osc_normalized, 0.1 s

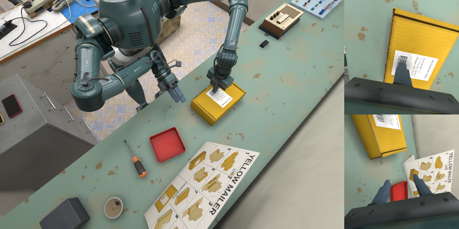R 446 -81 938, 83 1 -56, 56 -1 83, 60. L 504 107 892, 3 -1 -100, 100 0 3, 0. Base. Camera 693 -333 1576, -31 25 -92, 66 75 -2

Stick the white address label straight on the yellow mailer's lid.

[0.000, 0.000, 0.000, 0.000, 0.000, 0.000, -0.10, 0.001, 0.000, -0.021, 0.000, 0.000, 0.000, 1.00, 0.000, 0.000, 0.000]
